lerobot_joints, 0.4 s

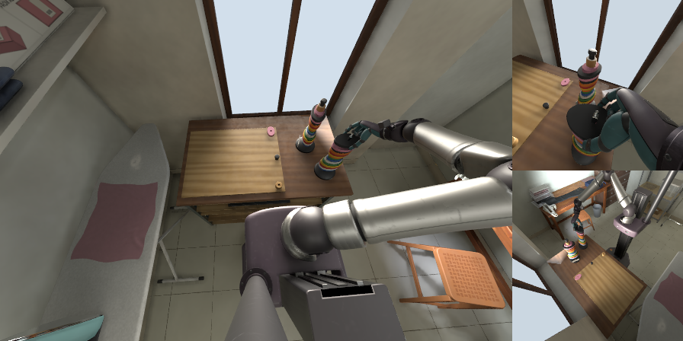R joints 89 53 49 92 9 43 -53, 451 -300 1101, 0 44 -90, 100 -1 0, 48, tips 15 2 125, 15 86 126, 7 45 63, -10 42 56, -22 42 51. Torso joints 846. Base. Camera 5 146 1712, 46 -3 -89, -7 -100 0
{"j1.pos": 88.7, "j2.pos": 53.4, "j3.pos": 49.5, "j4.pos": 91.7, "j5.pos": 9.4, "j6.pos": 43.0, "j7.pos": -52.6, "grip.pos": 50, "thumb_x.pos": 14.9, "thumb_y.pos": 2.0, "thumb_z.pos": 124.8, "index_x.pos": 14.8, "index_y.pos": 85.9, "index_z.pos": 125.6, "middle_x.pos": 6.6, "middle_y.pos": 44.7, "middle_z.pos": 62.8, "ring_x.pos": -10.5, "ring_y.pos": 42.3, "ring_z.pos": 56.2, "little_x.pos": -22.0, "little_y.pos": 41.6, "little_z.pos": 50.9, "t1.pos": 845.9, "forward.pos": 0.0, "left.pos": 0.0, "turn_left.pos": 0.0}

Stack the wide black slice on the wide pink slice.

{"j1.pos": 88.3, "j2.pos": 55.5, "j3.pos": 48.8, "j4.pos": 91.9, "j5.pos": 8.7, "j6.pos": 41.2, "j7.pos": -53.7, "grip.pos": 34, "thumb_x.pos": 15.3, "thumb_y.pos": 19.2, "thumb_z.pos": 125.0, "index_x.pos": 15.9, "index_y.pos": 70.4, "index_z.pos": 124.6, "middle_x.pos": 6.6, "middle_y.pos": 44.7, "middle_z.pos": 62.8, "ring_x.pos": -10.7, "ring_y.pos": 42.5, "ring_z.pos": 56.0, "little_x.pos": -21.5, "little_y.pos": 41.7, "little_z.pos": 50.7, "t1.pos": 846.0, "forward.pos": 0.0, "left.pos": 0.2, "turn_left.pos": 0.0}
